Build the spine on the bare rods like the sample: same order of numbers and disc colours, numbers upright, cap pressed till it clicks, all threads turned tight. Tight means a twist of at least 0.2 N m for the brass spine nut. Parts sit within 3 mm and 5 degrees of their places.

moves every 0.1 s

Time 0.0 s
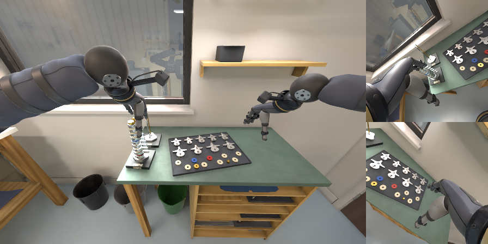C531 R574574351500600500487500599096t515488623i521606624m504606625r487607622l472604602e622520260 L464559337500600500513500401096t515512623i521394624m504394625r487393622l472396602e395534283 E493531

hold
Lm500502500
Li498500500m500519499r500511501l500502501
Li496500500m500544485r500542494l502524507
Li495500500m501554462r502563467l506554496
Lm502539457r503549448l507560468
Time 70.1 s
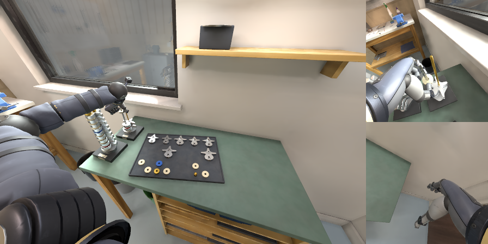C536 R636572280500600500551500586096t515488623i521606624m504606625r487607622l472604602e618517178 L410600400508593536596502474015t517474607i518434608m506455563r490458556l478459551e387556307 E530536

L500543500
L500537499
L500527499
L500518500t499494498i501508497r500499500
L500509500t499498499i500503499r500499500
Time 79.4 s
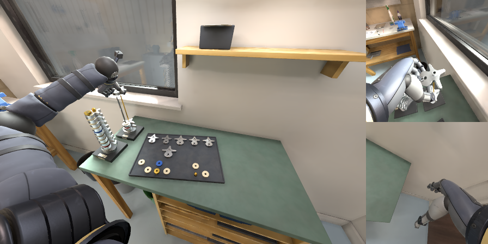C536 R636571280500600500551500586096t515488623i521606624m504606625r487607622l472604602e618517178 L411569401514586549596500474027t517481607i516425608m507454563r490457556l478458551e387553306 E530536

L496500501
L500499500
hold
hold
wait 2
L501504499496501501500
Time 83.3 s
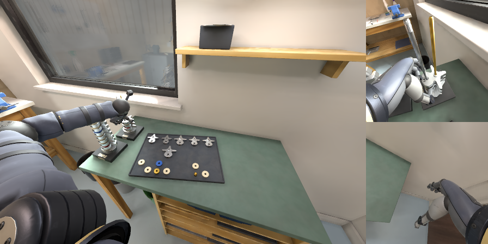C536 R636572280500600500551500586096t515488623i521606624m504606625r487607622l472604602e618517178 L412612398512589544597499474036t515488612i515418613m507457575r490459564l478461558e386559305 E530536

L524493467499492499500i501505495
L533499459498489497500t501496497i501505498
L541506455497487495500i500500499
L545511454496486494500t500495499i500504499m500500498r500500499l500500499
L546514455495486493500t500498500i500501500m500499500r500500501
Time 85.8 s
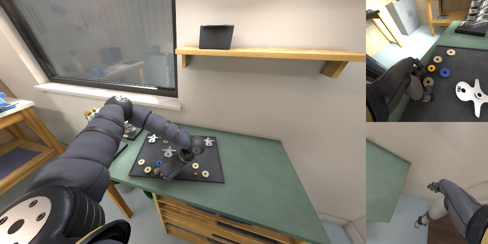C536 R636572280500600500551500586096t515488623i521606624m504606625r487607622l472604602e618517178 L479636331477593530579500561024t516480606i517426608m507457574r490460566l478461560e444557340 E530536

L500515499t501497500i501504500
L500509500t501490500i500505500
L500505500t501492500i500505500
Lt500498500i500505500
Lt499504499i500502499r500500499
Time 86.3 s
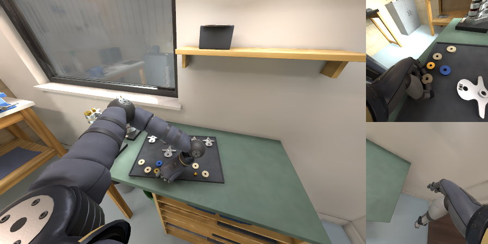C536 R636572280500600500551500586096t515488623i521606624m504606625r487607622l472604602e618517179 L479640331477593530580500561016t517475607i517431608m507457574r490460566l478461560e445560340 E530536

Lt500500499i501504498m500500498r500500498l501500498
Lt500496498i501507497m500500497r500500497
Lt501493498i501508498m500500497r500500497l501499497
Lm500500497r500500497
Lt500493498i501509498m500500497r500500497l501500497
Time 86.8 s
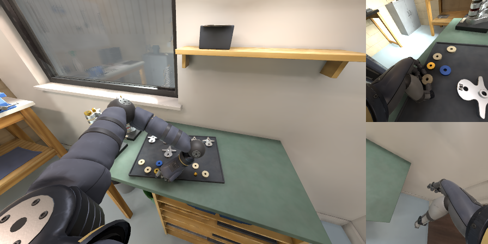C536 R636572280500600500551500586096t515488623i521606624m504606625r487607622l472604602e618517179 L479640330477593530580500561016t518475606i517432607m507457570r490460562l479460556e445560340 E530536

Lm500500497r500500497l500500498
Lm500500497r500500497l500500498
Lm500500497r500500497l500500498
L500500500
L500491500m500500497r499499498l500499498
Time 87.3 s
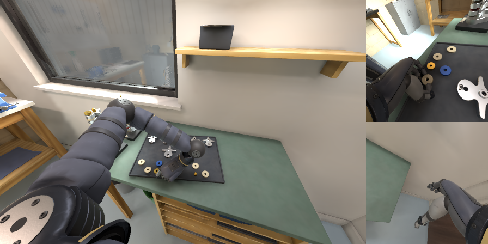C536 R636572280500600500551500586096t515488623i521606624m504606625r487607622l472604602e618517178 L479639330477593530580500561016t518475607i517433608m507457566r491460558l479460553e445560340 E530536

L500482501
L499482501t499495497i501506497m500499498
L498487503500502500500t499497498i501504498r500499499l500499499
L493490511500506500500m500499500r500498500l500499500
L488490521501510498500m500500501
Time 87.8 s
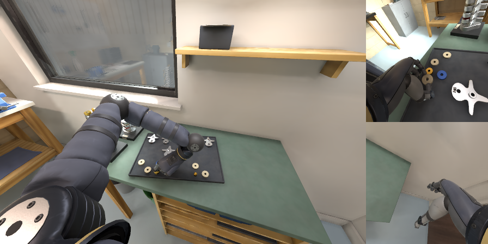C536 R636572280500600500551500586096t515488623i521606624m504606625r487607622l472604602e618517178 L477631334480593532583499555016t517475607i517432608m507455564r490458557l478458552e441555339 E530536

L481488532503515495500
L474484540504519492500e456484487
L469479546505522492500i501505498l501501500
L467475549506524494500t499497498i501506497
L467471548504523498500t499496498i501507497m500500499r500500499l500500499
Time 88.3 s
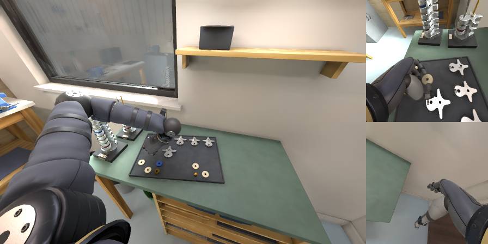C536 R636572280500600500551500586096t515488623i521606624m504606625r487607622l472604602e618517178 L463621358506591541597485520016t517475607i517432608m507456564r490457557l479459552e417549331 E530536

L467468546502522503500t499495498i501508497
L467464544501520507500t499494497i501508496m500499499
L467461541500518509500t499493497i501509496
L465458536500515508500i502509496
L463455532500512507500r500499499
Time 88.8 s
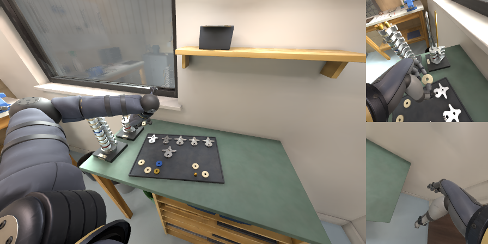C536 R636572280500600500551500586096t515488623i521606624m504606625r487607622l472604602e618517178 L444600379509592538599496486016t517475607i517433608m507455563r490457556l478459551e399549318 E530536

L462452526500510505500
L461450522500508503500
L460451520500506501500
L459454520500504501500
L458463522500503501500
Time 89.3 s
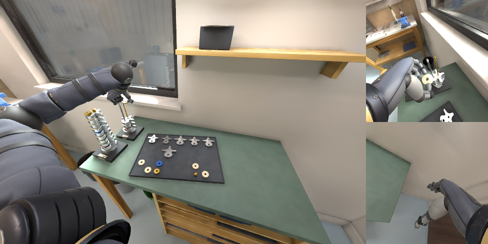C536 R636572280500600500551500586096t515488623i521606624m504606625r487607622l472604602e618517178 L422575391510593536597500474016t517475607i518432608m507455563r490457556l478459551e390551310 E530536

L460474524
L468487521
L479496516
L490500509e501496500
L497501503t499496498i501507497m500500499
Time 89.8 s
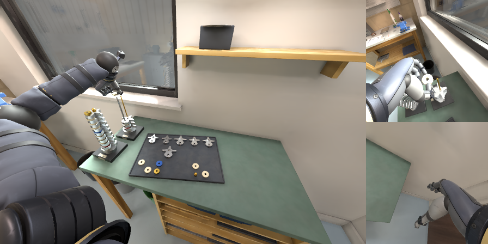C536 R636572280500600500551500586096t515488623i521606624m504606625r487607622l472604602e618517178 L410569400510593536596500473016t517475607i518432608m507455563r490457556l478459551e390550309 E530536

L500500500t499498499i501505498
Lm500501501r500501501l501500501
hold
Li500505498m500500502r500501501
hold
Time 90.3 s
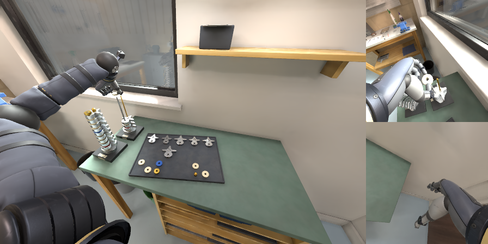C536 R636572280500600500551500586096t515488623i521606624m504606625r487607622l472604602e618517178 L410570400510593536596500474016t517475607i517433608m507455564r490458557l479459552e390550309 E530536

hold
L501504500499500500500
L501509500498499500500
L501511500
L501511500
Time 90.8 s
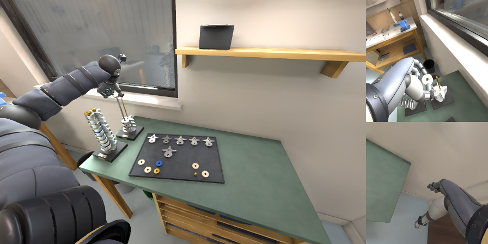C536 R636572280500600500551500586096t515488623i521606624m504606625r487607622l472604602e618517178 L410573400509593535597500474016t517475607i517433608m507455565r490458557l479459552e390550310 E530536

L500515500
L500520500r500500501
L500529500
L501538500
L501546500l500500501
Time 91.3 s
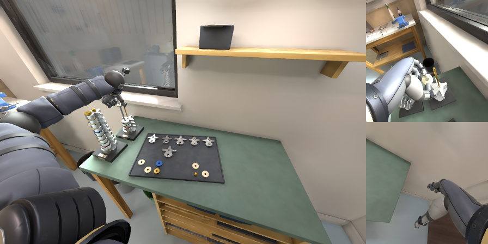C536 R636572280500600500551500586096t515488623i521606624m504606625r487607622l472604602e618517178 L410586400509593535597500475015t516474607i517433608m507455565r490458558l479459552e389554308 E530536

L500549500
L500547500
L500541500
L500530500t500497499i501505498
L500520500t500499499i501503499
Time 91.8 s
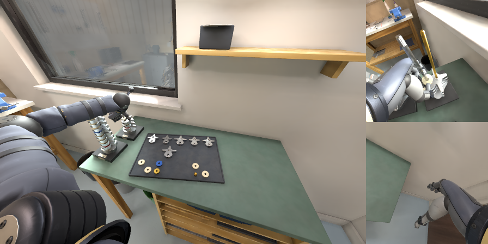C536 R636572280500600500551500586096t515488623i521606624m504606625r487607622l472604602e618517178 L410611400509593535597500474015t516474607i517433608m507455565r490458558l478459553e388557308 E530536

L501510500i500501500
L501504500t500501500i500499500
Lt500503500i500498500
Lt499504500i499496499
Lt500506500i499493500m500501503r500500502l500500502
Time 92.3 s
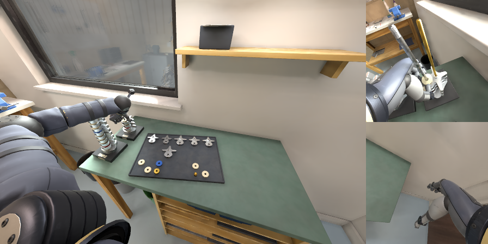C536 R636572280500600500551500586096t515488623i521606624m504606625r487607622l472604602e618517178 L410613400509593535597500474020t516478607i517430607m507455565r490458558l478459553e388557308 E530536

Lm500501505r500502503
Lm500501507r500502504l501502503
L500498500m500500506r500502504l501502503
L500493499l500501502
L502489497r500500502l500500502
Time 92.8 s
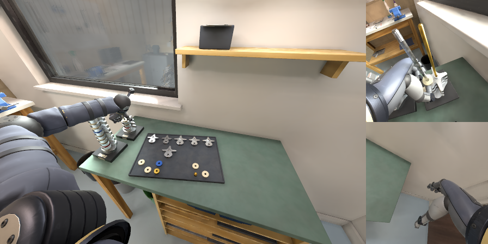C536 R636572280500600500551500586096t515488623i521606624m504606625r487607622l472604602e618517178 L410611399509593535597500474026t516481607i516425608m507456573r490461564l478460557e388557308 E530536

L506491491501499500500m500500501r500500502l500500502
L513495483502498500500
L522497474503496499500r500499501
L532500467504495499500t499506503i499494503
L542506464504494499500
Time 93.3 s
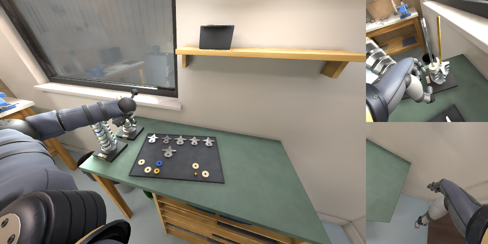C536 R636572280500600500551500586096t515488623i521606624m504606625r487607622l472604602e618517178 L422609387508591540598500481031t516485608i516422610m507456574r490460566l479461559e387558306 E530536

L550512465503494499500
L554516469502494499500
L555519471501495500500
L554522472500497500500e539488536
L554523472500498500500e547491537
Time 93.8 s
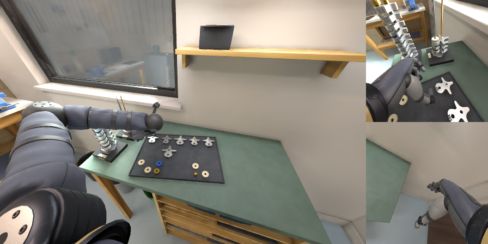C536 R636572280500600500551500586096t515488623i521606624m504606625r487607622l472604602e618517178 L448617372505589545599500489034t515487610i515420611m507456574r490460566l479461559e400553320 E530536

L553522472500498500500e552497535
L552522473500498499500e553501531
L548520475e552505525
L540517477e544508518
L528512483500500500500
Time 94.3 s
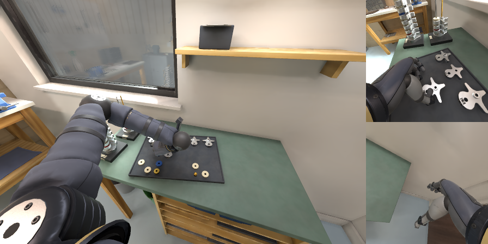C536 R636572280500600500551500586096t515488623i521606624m504606625r487607622l472604602e618517178 L475629357504589545600500492034t515487610i515420611m507456574r490460566l479461559e427554336 E530536

L518506489
L508503495
L502501499
hold
L500500500
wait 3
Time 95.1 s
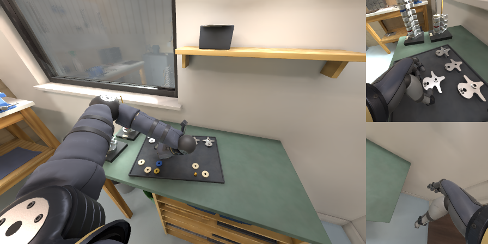C536 R636572280500600500551500586096t515488623i521606624m504606625r487607622l472604602e618517178 L479630355504589545600500492034t515487610i515420611m507456574r490460566l479461559e433556338 E530536

L500510500
L500520500500499500500
L500522500
L500518500t500497498i500502497
L500510500t500496500i500503500
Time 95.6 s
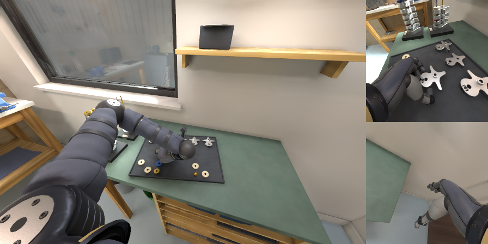C536 R636572280500600500551500586096t515488623i521606624m504606625r487607622l472604602e618517178 L479639355503589545600500493032t515486609i516421609m507456574r490460566l479461559e436560338 E530536

L500504500t501497498i501503498
L500502501t501496498i501504499
L500503501t500499499i500499500
Lt500497500i500502500m499500500r500500499
Lt500492500i500506499m500500497r500500497l500500498
Lt500488498i501510497m500500497l501500497
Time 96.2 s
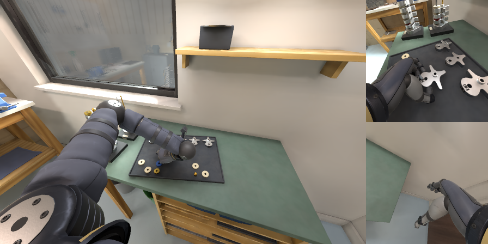C536 R636572280500600500551500586096t515488623i521606624m504606625r487607622l472604602e618517179 L479639356503589545600500493028t516483608i516424609m506456572r490460565l479461559e436561339 E530536

Li501508498m500500497r500500497
Lt501487495i502512495m500500497r500500497l501499498
L499501500m500500497l500500498
Lm500500497r500500497l500500498
Lm500500497l500500498
Lm500500497r499499497l500499498
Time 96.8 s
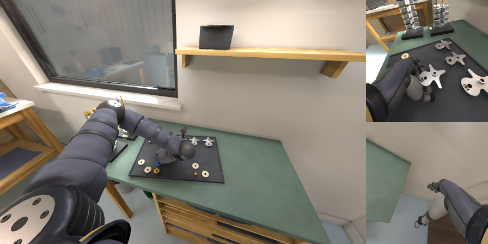C536 R636572280500600500551500586096t515488623i521606624m504606625r487607622l472604602e618517178 L479640356503589545600500493025t517481607i516426608m506456565r491460559l479460554e436561338 E530536

hold
L500498500
L500489500m500499499r500499499l500499498
L500480501
L499479501
